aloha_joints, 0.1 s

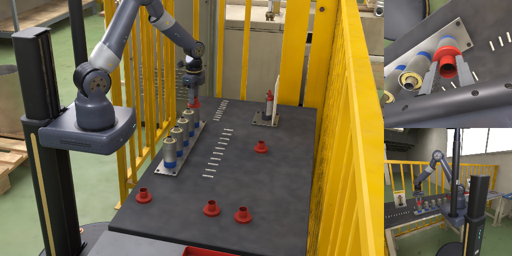R joints -47 40 93 0 47 62, 360 318 137, 1 0 -100, 26 97 0, 29. Torso joints 576. Base. Camera 813 -1412 908, -23 86 -45, 97 26 0
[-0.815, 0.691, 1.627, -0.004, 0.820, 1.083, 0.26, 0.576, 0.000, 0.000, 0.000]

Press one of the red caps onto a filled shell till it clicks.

[-0.815, 0.677, 1.624, -0.004, 0.838, 1.083, 0.00, 0.576, 0.000, 0.000, 0.000]
